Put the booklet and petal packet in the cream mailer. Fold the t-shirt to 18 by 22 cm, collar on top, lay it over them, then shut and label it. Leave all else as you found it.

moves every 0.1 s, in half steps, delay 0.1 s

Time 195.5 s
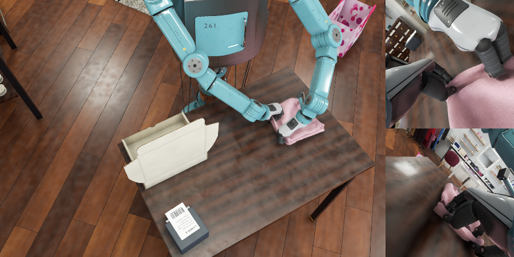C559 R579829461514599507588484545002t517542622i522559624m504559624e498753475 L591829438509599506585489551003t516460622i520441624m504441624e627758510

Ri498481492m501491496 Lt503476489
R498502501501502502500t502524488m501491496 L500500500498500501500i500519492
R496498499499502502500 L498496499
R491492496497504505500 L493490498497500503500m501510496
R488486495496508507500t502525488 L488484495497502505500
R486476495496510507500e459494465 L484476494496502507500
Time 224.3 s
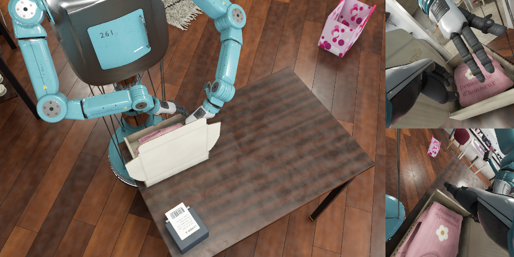C559 R466798441487599495594513532028t564598577i526638602m504644611e381738417 L494800428489599491577514562026t515474625i521433625m504433625e530733511

Rt497492510i502486513m500451518
Rt490486515i503481515m501404497
Rt481480516i502479514m501404458
Rt478484510m500441442
Rt485490504i500490505
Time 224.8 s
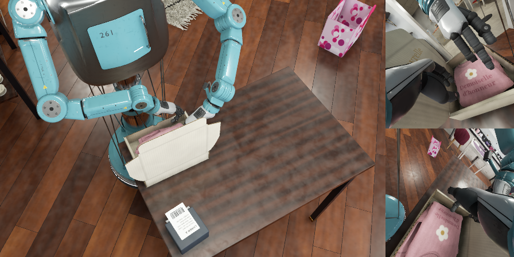C559 R466798441487599495594513532000t548590590i529622616m506556609e381738417 L494800428489599491577514562026t515474625i521433625m504433625e530733511

Rt493495501i500493503
Rt499497501m500500493
Rm500501495
R500500500501500504500t500498500
R500500500502496506500
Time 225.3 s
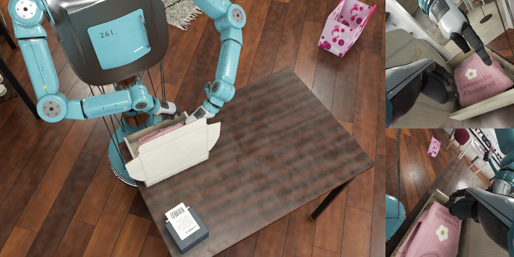C559 R466798441487599496594513532000t533579595i529610621m506540566e381738417 L494800428489599491577514562026t515474625i521433625m504433625e530733511

R500504500503490510500
R498508499504486514500
R496512501505484517500
R497518503506482521500
R497524503508480521500
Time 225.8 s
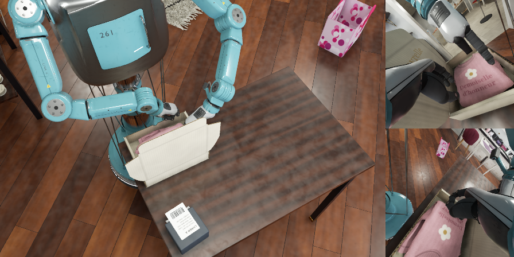C559 R465799441478597497589522541000t533578594i529610621m506541564e386736417 L494800428489599491577514562026t515474625i521433625m504433625e530733511

R497528503508480521500
R495530504505482519500
R497532503505484517500
R495540505503490512500
R494548508
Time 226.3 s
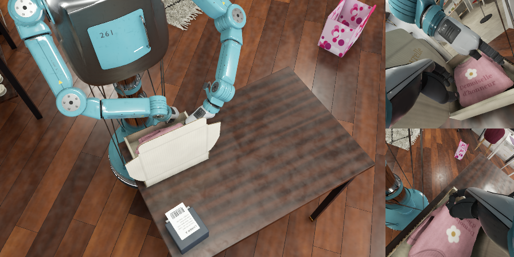C559 R464807442461592497575534556000t533578594i529610621m506541564e398734420 L494800428489599491577514562026t515474625i521433625m504433625e530733511

R493554506
R493556504
R494550500
R494542500
R498530499
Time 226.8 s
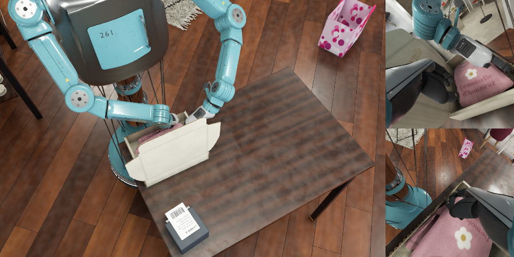C559 R462819443459591497574535558000t533578594i529610621m506541564e401738427 L494800428489599491577514562026t515474625i521433625m504433625e530733511

R498520499
hold
hold
R500500500
hold
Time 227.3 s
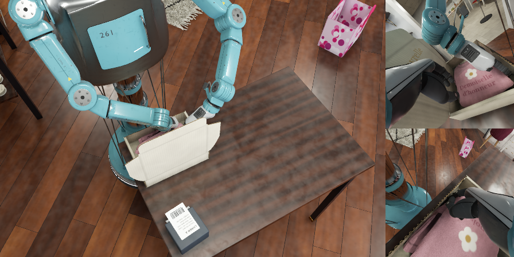C559 R461825443459591497574535558000t533578594i529610621m506541564e402739430 L494800428489599491577514562026t515474625i521433625m504433625e530733511

hold
R498500499
R493500498
R488500493
R481500491
R476502488
R474502486500498500500
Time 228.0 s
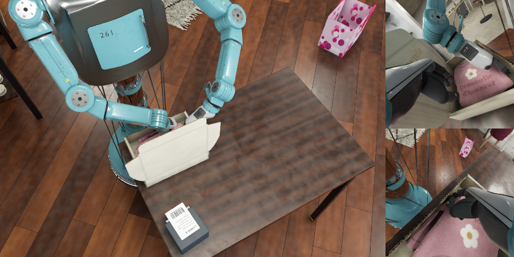C559 R459825442459591497574535558000t533578594i529610621m506541564e399740428 L494800428489599491577514562026t515474625i521433625m504433625e530733511

R474500486
R474500486e474496480
R472500487
R471500485
R474500486
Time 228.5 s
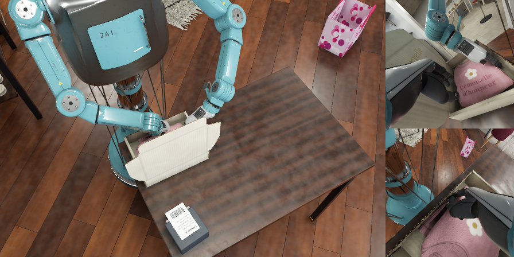C559 R452825438459591496573535558000t533578594i529610621m506541564e392740423 L494800428489599491577514562026t515474625i521433625m504433625e530733511

R475500486499500502500
R477498485495498505500
R480496487494498508500
R482496488494498510500
R487496489494498510500
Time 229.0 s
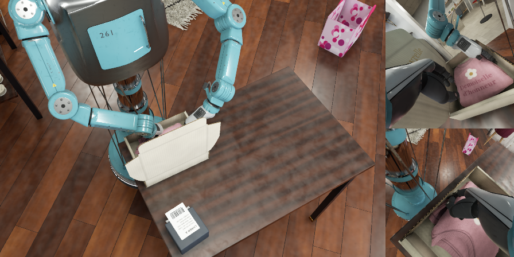C559 R445824434457590493572539558000t533578594i529610621m506541564e388739421 L494800428489599491577514562026t515474625i521433625m504433625e530733511

R492496492
R496496495497500503500
hold
hold
hold
